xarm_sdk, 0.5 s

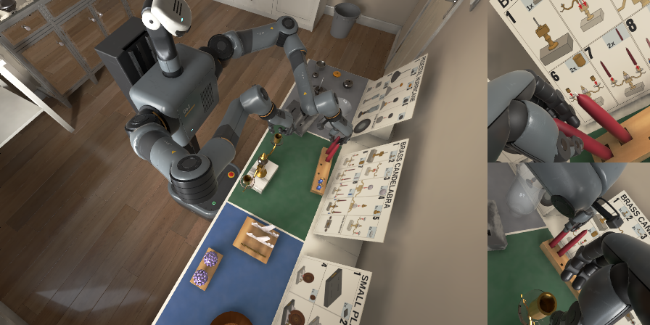R 417 102 238, 1 -2 -100, 88 48 0, 38, tips 17 20 123, 26 74 125, 6 74 125, -13 40 66. L 640 242 132, 0 0 -100, -99 -15 0, 9, tips 17 -34 124, 25 -60 125, 6 -58 125, -13 -40 59. Base. Camera 539 -428 996, -21 40 -89, 88 47 0
right.set_servo_cartesian([417.3, 102.2, 237.9, 179.9, 1.6, 118.7])
right.set_gripper_position(333)
right.move_thumb(16.6, 19.8, 123.3)
right.move_index(26.0, 74.1, 124.5)
right.move_middle(5.6, 73.8, 124.6)
right.move_ring(-13.1, 40.3, 66.4)
left.set_servo_cartesian([640.1, 242.2, 132.0, -179.9, 0.1, -81.4])
left.set_gripper_position(79)
left.move_thumb(17.1, -33.7, 123.5)
left.move_index(24.7, -60.0, 124.8)
left.move_middle(5.6, -58.3, 124.7)
left.move_ring(-13.3, -40.4, 58.8)
base.move(0.0, 0.0, 0.0)

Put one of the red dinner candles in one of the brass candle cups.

right.set_servo_cartesian([423.6, 92.6, 237.7, 179.9, 1.6, 119.2])
right.move_thumb(16.7, 20.1, 123.3)
right.move_index(25.7, 74.2, 124.6)
right.move_middle(5.6, 73.9, 124.5)
right.move_ring(-13.2, 40.3, 66.5)
left.set_servo_cartesian([639.9, 242.1, 141.0, -179.9, 0.1, -81.4])
left.set_gripper_position(0)
left.move_thumb(18.1, -43.7, 120.5)
left.move_index(24.7, -54.9, 122.8)
left.move_middle(5.6, -53.9, 122.8)
left.move_ring(-13.4, -42.3, 56.5)
